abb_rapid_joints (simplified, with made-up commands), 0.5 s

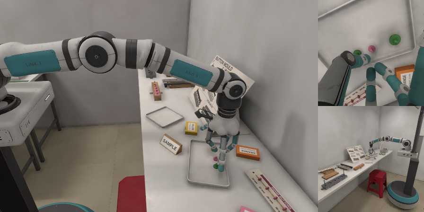R joints 6 74 37 0 69 -2, 800 -74 866, 0 0 -100, 100 -7 0, 13, tips 0 -15 147, 113 -37 129, 9 12 146, -9 12 147, -112 -37 130. Torso joints 700. Base. Camera 486 -620 1366, 13 87 -48, 99 -15 0
MoveAbsJ [5.8,73.7,37.3,0.2,68.8,-1.7], v10, fine, tool0;
g_MoveTo 13.4;
Set_thumb [0.0,-14.9,146.6];
Set_index [112.5,-36.7,129.3];
Set_middle [8.9,11.6,146.3];
Set_ring [-8.6,11.8,146.6];
Set_little [-112.2,-36.5,129.5];
Set_torso [699.6];
Set_base [0.0,0.0,0.0];

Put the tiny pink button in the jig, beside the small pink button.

MoveAbsJ [5.3,75.7,39.2,0.2,65.0,-1.2], v80, fine, tool0;
g_MoveTo 13.3;
Set_thumb [0.0,-14.7,146.6];
Set_index [112.6,-36.8,129.2];
Set_middle [9.0,11.6,146.4];
Set_ring [-8.5,12.0,146.7];
Set_little [-112.5,-36.6,129.3];
Set_base [0.0,-0.1,0.0];
